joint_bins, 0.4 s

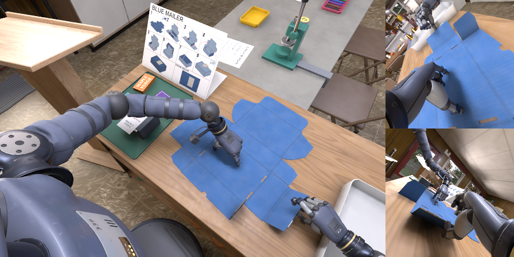R joints 33 38 -31 55 132 -86 -102, 527 -230 67, 5 72 -69, 4 69 73, 24, tips 16 20 106, 16 75 107, 6 44 74, -10 40 66, -22 39 60. L joints 53 30 -71 81 85 -55 -45, 528 49 14, 1 -1 -100, -12 99 -1, 67, tips 17 10 123, 15 -99 125, 6 -44 74, -10 -40 66, -22 -39 60. Torso joints 720. Base. Camera 213 -135 794, 34 41 -85, 73 -68 -4

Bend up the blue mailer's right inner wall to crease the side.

125 126 124 141 135 140 133 65 128 128 128 128 128 128 128 128 128 128 128 128 128 128 128 128 128 128 128 128 128 128 139 128 128 128 128 128 128 128 128 128 128 128 128 128 128 128 128 128 128 128
